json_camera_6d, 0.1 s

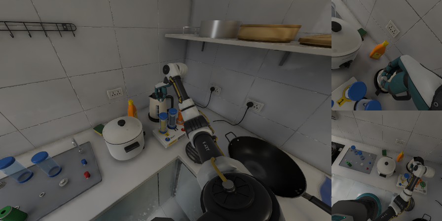R -31 -76 754, -2 81 58, -85 -32 41, 8, tips 15 34 124, 23 57 125, 6 56 125, -10 43 56, -22 42 51. Base. Head -45 34. Camera 1465, 2 -81 -58
{"arm": {"position": [-0.031, -0.076, 0.754], "rotation": [-0.521, 0.485, -0.703, -0.853, -0.319, 0.412], "gripper": 0.008, "thumb": [0.015, 0.034, 0.124], "index": [0.023, 0.057, 0.125], "middle": [0.006, 0.056, 0.125], "ring": [-0.010, 0.043, 0.056], "little": [-0.022, 0.042, 0.051]}, "base": [0.000, 0.000, 0.000], "head": [-0.787, 0.591]}

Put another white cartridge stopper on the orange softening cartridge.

{"arm": {"position": [-0.031, -0.077, 0.753], "rotation": [-0.521, 0.487, -0.701, -0.853, -0.319, 0.413], "gripper": 0.000, "thumb": [0.016, 0.044, 0.121], "index": [0.022, 0.051, 0.123], "middle": [0.006, 0.051, 0.123], "ring": [-0.010, 0.043, 0.056], "little": [-0.022, 0.042, 0.050]}, "base": [-0.001, -0.019, -0.074], "head": [-0.786, 0.592]}
